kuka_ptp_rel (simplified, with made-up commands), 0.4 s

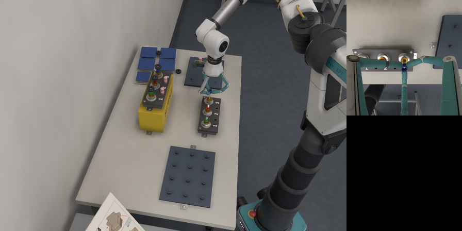R joints 61 108 -94 126 -102 59 -9, 211 -445 67, 0 0 -100, -87 -50 0, 11, tips 0 -12 167, 10 6 167, -10 7 167. Torso joints 478. Base. Camera 743 461 1063, -25 -63 -74, -94 35 2

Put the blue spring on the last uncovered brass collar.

PTP_REL {A1 -1.66, A2 -2.98, A3 -2.48, A4 -2.16, A5 -2.75, A6 -3.51, A7 2.00}
GRIP(0.0)
